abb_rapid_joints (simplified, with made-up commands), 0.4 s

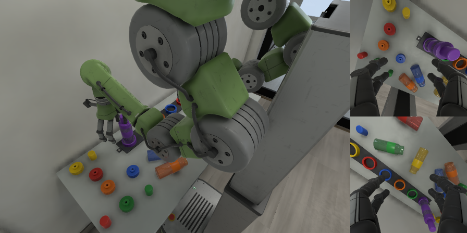R joints -8 -58 87 84 115 154 -9, 334 -164 1023, -4 -1 -100, -67 75 2, 95, tips 18 -58 147, 18 53 147, -18 53 147, -18 -53 147. L joints 0 -44 80 73 126 141 -117, 393 197 986, -1 0 -100, 46 -89 0, 95, tips 18 57 147, 18 -53 147, -18 -53 147, -18 53 147. Torso joints 824. Base. Camera -84 411 1507, 45 -57 -69, -77 -64 2
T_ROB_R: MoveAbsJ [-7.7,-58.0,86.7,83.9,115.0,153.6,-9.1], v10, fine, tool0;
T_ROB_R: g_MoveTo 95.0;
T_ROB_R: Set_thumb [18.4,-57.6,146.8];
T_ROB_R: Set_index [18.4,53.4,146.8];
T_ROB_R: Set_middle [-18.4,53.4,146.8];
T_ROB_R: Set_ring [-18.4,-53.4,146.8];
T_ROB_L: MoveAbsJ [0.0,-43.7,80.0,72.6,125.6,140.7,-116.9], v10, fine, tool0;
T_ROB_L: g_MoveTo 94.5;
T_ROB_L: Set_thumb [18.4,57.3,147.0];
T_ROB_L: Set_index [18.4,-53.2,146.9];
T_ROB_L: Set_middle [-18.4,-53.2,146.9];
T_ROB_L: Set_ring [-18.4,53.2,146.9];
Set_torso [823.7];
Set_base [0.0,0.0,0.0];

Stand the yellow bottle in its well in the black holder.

T_ROB_R: MoveAbsJ [-9.9,-58.7,82.8,80.0,126.4,139.6,-40.3], v150, fine, tool0;
T_ROB_R: g_MoveTo 74.1;
T_ROB_R: Set_thumb [18.4,-45.2,146.7];
T_ROB_R: Set_index [18.4,43.6,146.7];
T_ROB_R: Set_middle [-18.4,43.6,146.7];
T_ROB_R: Set_ring [-18.4,-43.6,146.7];
T_ROB_L: MoveAbsJ [8.3,-26.8,63.2,68.8,130.3,133.6,-88.1], v200, fine, tool0;
T_ROB_L: g_MoveTo 71.1;
T_ROB_L: Set_thumb [18.4,44.5,147.0];
T_ROB_L: Set_index [18.4,-42.6,146.9];
T_ROB_L: Set_middle [-18.4,-42.6,146.9];
T_ROB_L: Set_ring [-18.4,41.6,146.9];
Set_base [-0.1,0.0,0.0];
